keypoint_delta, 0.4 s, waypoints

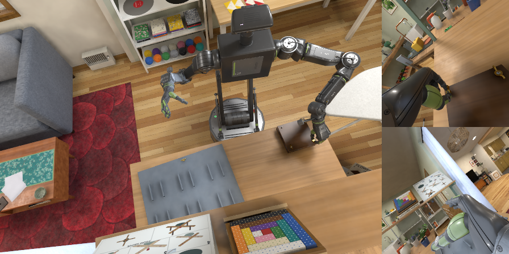R -209 1015 561, 68 8 -73, -68 -32 -66, 96, tips 15 -12 123, 21 106 124, 4 106 125, -13 107 122, -28 104 102. L 534 1314 460, 0 100 0, -44 0 90, 0, tips 17 -37 123, 16 -60 124, 6 -44 72, -10 -40 64, -21 -39 58. Base. Camera 2226, -12 91 40, 99 14 0

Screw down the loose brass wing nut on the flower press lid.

R500500500499501499499501499 L500500501513499501487499498t500487496i503515495m500500496r500500496l501499496 B500500500
